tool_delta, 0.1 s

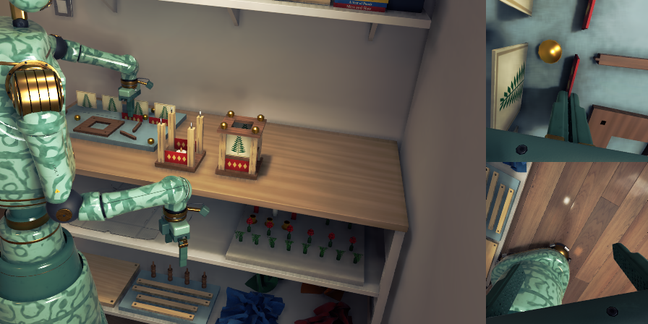R -145 904 1128, 0 100 0, 46 0 -89, 110. L -428 794 1886, 0 100 0, -25 0 -97, 1. Base. Camera 1625, 3 47 88, 100 -6 0

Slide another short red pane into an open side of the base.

L500500492500500500499 B500500500
